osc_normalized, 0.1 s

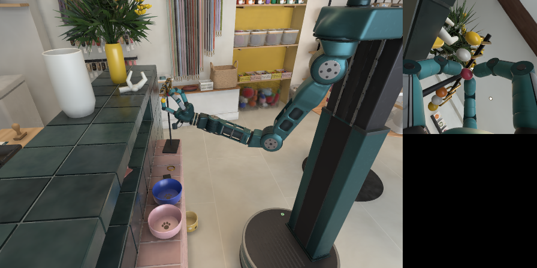R 589 -280 303, 54 -18 82, -78 26 57, 18, tips 0 -23 136, 13 7 137, -13 7 137. Camera 686 635 642, -22 -83 -52, -97 26 0

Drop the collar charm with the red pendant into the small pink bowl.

[-0.002, 0.001, 0.008, 0.000, 0.000, 0.000, 0.96, 0.000, 0.000, 0.000, 0.000, 0.000, 0.000, 0.000, 0.000, 0.000]
